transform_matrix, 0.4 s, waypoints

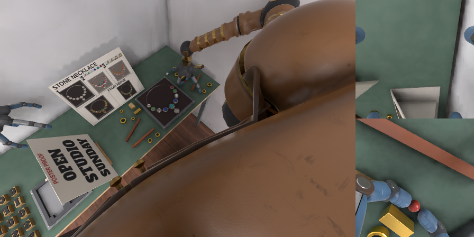R 570 -486 0, 0 0 -100, -16 99 0, 21, tips 0 -21 162, 146 0 157, 0 20 162, -144 0 159. L 737 417 168, 2 -20 -98, 68 72 -13, 190, tips 0 105 179, 105 0 179, 0 -105 179, -105 0 179. Base. Camera 83 -36 812, 31 -25 -92, -61 -79 0
right matrix: -0.987 -0.159 0.000 0.570 -0.159 0.987 -0.003 -0.486 0.001 -0.003 -1.000 0.000; gripper: 0.021; thumb: 0.000 -0.021 0.162; index: 0.146 0.000 0.157; middle: 0.000 0.020 0.162; ring: -0.144 0.000 0.159
left matrix: -0.731 0.682 0.022 0.737 0.665 0.719 -0.204 0.417 -0.155 -0.134 -0.979 0.168; gripper: 0.190; thumb: 0.000 0.105 0.179; index: 0.105 0.000 0.179; middle: 0.000 -0.105 0.179; ring: -0.105 0.000 0.179
base: 0.000 0.000 0.000

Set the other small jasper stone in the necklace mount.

right matrix: -0.988 -0.158 0.001 0.570 -0.158 0.988 -0.004 -0.486 -0.001 -0.004 -1.000 -0.002; gripper: 0.012; thumb: 0.000 -0.018 0.162; index: 0.147 0.000 0.156; middle: 0.001 0.017 0.162; ring: -0.147 0.000 0.157
left matrix: -0.731 0.683 0.021 0.737 0.665 0.718 -0.203 0.417 -0.154 -0.134 -0.979 0.168
